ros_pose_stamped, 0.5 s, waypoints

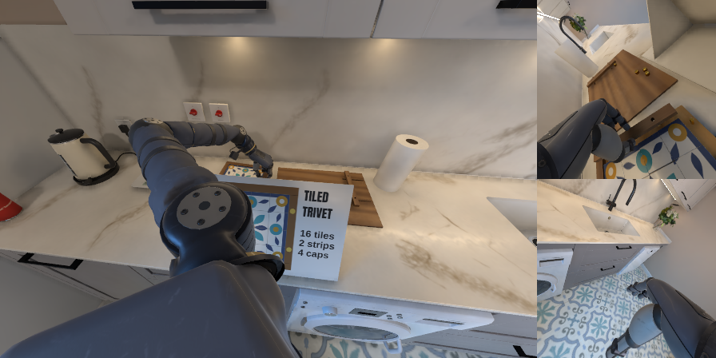R 425 -439 278, 0 0 -100, 100 0 0, 96, tips 15 -12 123, 21 106 124, 4 106 125, -13 107 122, -28 104 102. L 303 619 57, 0 0 -100, -81 59 0, 6, tips 14 -33 124, 15 -62 125, 7 -45 62, -10 -43 56, -22 -42 51. Base. Head 66 43. Camera 84 76 599, 30 67 -68, 91 -41 0
right_pose: {position: {x: 0.4249, y: -0.4386, z: 0.2777}, orientation: {x: -0.707, y: -0.707, z: 0.000, w: 0.000}}
right_gripper: {position: 0.0960}
right_thumb: {thumb_x: 0.0149, thumb_y: -0.0120, thumb_z: 0.1231}
right_index: {index_x: 0.0211, index_y: 0.1056, index_z: 0.1242}
right_middle: {middle_x: 0.0039, middle_y: 0.1063, middle_z: 0.1253}
right_ring: {ring_x: -0.0126, ring_y: 0.1067, ring_z: 0.1216}
right_little: {little_x: -0.0282, little_y: 0.1044, little_z: 0.1022}
left_pose: {position: {x: 0.3033, y: 0.6187, z: 0.0572}, orientation: {x: 0.453, y: -0.892, z: -0.001, w: 0.001}}
left_gripper: {position: 0.0055}
left_thumb: {thumb_x: 0.0144, thumb_y: -0.0329, thumb_z: 0.1236}
left_index: {index_x: 0.0154, index_y: -0.0619, index_z: 0.1247}
left_middle: {middle_x: 0.0068, middle_y: -0.0449, middle_z: 0.0625}
left_ring: {ring_x: -0.0100, ring_y: -0.0432, ring_z: 0.0557}
left_little: {little_x: -0.0217, little_y: -0.0418, little_z: 0.0511}
base: {forward: 0.0000, left: 0.0000, turn_left: 0.000}
head: {pan: 1.150, tilt: 0.752}

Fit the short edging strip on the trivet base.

right_pose: {position: {x: 0.4249, y: -0.4388, z: 0.2777}, orientation: {x: -0.707, y: -0.707, z: 0.000, w: 0.001}}
left_pose: {position: {x: 0.3023, y: 0.6193, z: 0.0520}, orientation: {x: 0.464, y: -0.886, z: -0.001, w: 0.001}}
left_gripper: {position: 0.0000}
left_thumb: {thumb_x: 0.0167, thumb_y: -0.0534, thumb_z: 0.1160}
left_index: {index_x: 0.0184, index_y: -0.0418, index_z: 0.1167}
left_middle: {middle_x: 0.0068, middle_y: -0.0450, middle_z: 0.0624}
left_ring: {ring_x: -0.0101, ring_y: -0.0435, ring_z: 0.0554}
left_little: {little_x: -0.0213, little_y: -0.0418, little_z: 0.0512}
base: {forward: 0.0005, left: 0.0000, turn_left: 0.000}
